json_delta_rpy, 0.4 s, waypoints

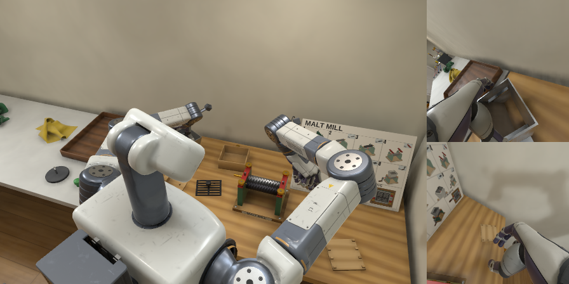R 586 -120 965, 0 0 -100, 6 -100 0, 35, tips 15 22 125, 24 72 125, 6 72 126, -10 41 66, -21 39 60. L 663 502 828, 0 0 -100, -21 -98 0, 96, tips 15 30 112, 21 -123 113, 4 -123 114, -12 -123 111, -29 -118 91. Base. Camera -201 -365 1780, 61 49 -63, 60 -80 -3

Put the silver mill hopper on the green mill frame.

{"right": {"position": {"x": 0.2, "y": 0.1, "z": 0.6}, "thumb": {"thumb_x": 0.1, "thumb_y": -0.2, "thumb_z": 0.0}, "index": {"index_x": 0.0, "index_y": 0.2, "index_z": 0.3}, "middle": {"middle_x": 0.0, "middle_y": 0.4, "middle_z": 0.0}, "ring": {"ring_x": 0.0, "ring_y": 0.1, "ring_z": -0.5}, "little": {"little_x": -0.1, "little_y": 0.4, "little_z": -0.3}}, "left": {"position": {"x": 0.1, "y": 0.5, "z": -8.7}, "rotation": {"roll": 0.0, "pitch": -0.1, "yaw": 0.1}, "thumb": {"thumb_x": 0.0, "thumb_y": -2.0, "thumb_z": 1.5}, "index": {"index_x": 0.0, "index_y": 0.5, "index_z": 0.9}, "middle": {"middle_x": -0.2, "middle_y": 0.0, "middle_z": 0.7}, "ring": {"ring_x": 0.0, "ring_y": 0.6, "ring_z": 0.3}, "little": {"little_x": 0.2, "little_y": -0.1, "little_z": -0.1}}, "base": {"forward": 0.0, "left": 0.1, "turn_left": 0.0}}
